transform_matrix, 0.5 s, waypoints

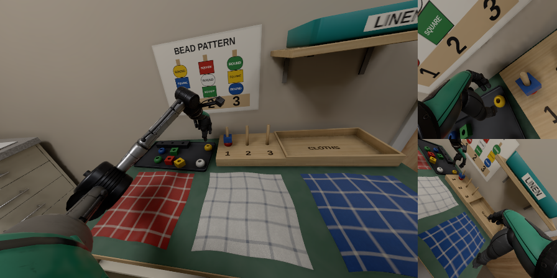R 515 -189 265, 9 0 -100, 74 67 7, 96, tips 15 -12 123, 21 106 124, 4 106 125, -13 107 122, -28 104 102. L 646 372 86, -1 0 -100, -94 -34 1, 46, tips 15 -16 124, 24 -77 125, 6 -78 126, -10 -40 66, -22 -39 60. Base. Head 32 17. Camera 201 49 381, 71 50 -50, 51 -85 -14
right matrix: -0.669 0.738 0.090 0.515 0.741 0.671 0.005 -0.189 -0.057 0.070 -0.996 0.265; gripper: 0.096; thumb: 0.015 -0.012 0.123; index: 0.021 0.106 0.124; middle: 0.004 0.106 0.125; ring: -0.013 0.107 0.122; little: -0.028 0.104 0.102
left matrix: 0.343 -0.939 -0.008 0.646 -0.939 -0.343 0.003 0.372 -0.005 0.007 -1.000 0.086; gripper: 0.046; thumb: 0.015 -0.016 0.124; index: 0.024 -0.077 0.125; middle: 0.006 -0.078 0.126; ring: -0.010 -0.040 0.066; little: -0.022 -0.039 0.060
base: 0.000 0.000 0.000
head: 0.551 0.299

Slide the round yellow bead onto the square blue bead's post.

right matrix: -0.669 0.738 0.091 0.515 0.741 0.671 0.004 -0.189 -0.058 0.070 -0.996 0.265
left matrix: 0.343 -0.939 -0.006 0.645 -0.939 -0.343 0.002 0.376 -0.004 0.005 -1.000 0.019; middle: 0.006 -0.077 0.126; ring: -0.010 -0.040 0.065; little: -0.021 -0.039 0.060
